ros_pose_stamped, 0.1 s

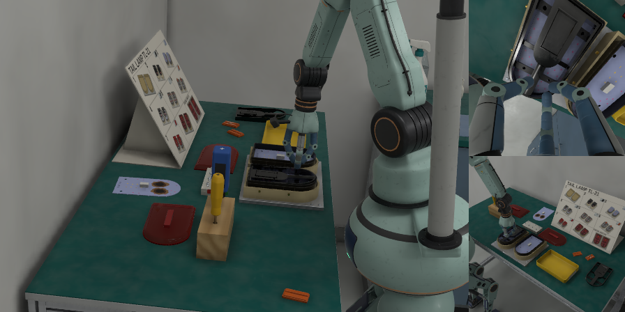R 205 -255 101, 3 4 -100, -2 -100 -4, 21, tips 0 -33 147, 10 6 146, -10 6 146. Base. Camera 249 1499 871, 7 -91 -40, -99 -10 6
pose: {position: {x: 0.2053, y: -0.2554, z: 0.1013}, orientation: {x: -1.000, y: 0.008, z: -0.014, w: 0.022}}
gripper: {position: 0.0214}
thumb: {thumb_x: 0.0000, thumb_y: -0.0326, thumb_z: 0.1469}
index: {index_x: 0.0102, index_y: 0.0059, index_z: 0.1463}
middle: {middle_x: -0.0101, middle_y: 0.0060, middle_z: 0.1465}
base: {forward: 0.0000, left: 0.0000, turn_left: 0.000}

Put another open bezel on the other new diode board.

pose: {position: {x: 0.2049, y: -0.2559, z: 0.1012}, orientation: {x: -1.000, y: 0.008, z: -0.014, w: 0.023}}
gripper: {position: 0.0211}
thumb: {thumb_x: 0.0000, thumb_y: -0.0330, thumb_z: 0.1471}
index: {index_x: 0.0100, index_y: 0.0060, index_z: 0.1463}
middle: {middle_x: -0.0100, middle_y: 0.0062, middle_z: 0.1465}
base: {forward: -0.0042, left: -0.0169, turn_left: 0.000}
